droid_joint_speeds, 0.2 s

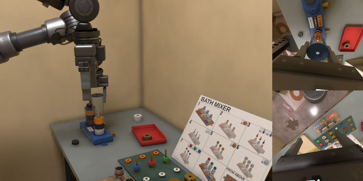R joints 144 -4 -139 90 -35 53 -173, 524 -50 427, 0 0 -100, 0 100 0, 110. L joints 107 4 111 95 66 15 82, 472 535 209, 0 0 -100, 100 2 0, 58. Torso joints 844. Base. Camera 630 -770 623, 2 96 -27, 100 -3 -2

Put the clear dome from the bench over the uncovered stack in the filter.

[0.00, 0.01, 0.00, 0.01, 0.00, 0.00, 0.00, 0.00, -0.28, 0.05, 0.17, -0.11, -0.12, -0.25, 0.06, 0.52, 0.000, 0.000, 0.000, 0.00]
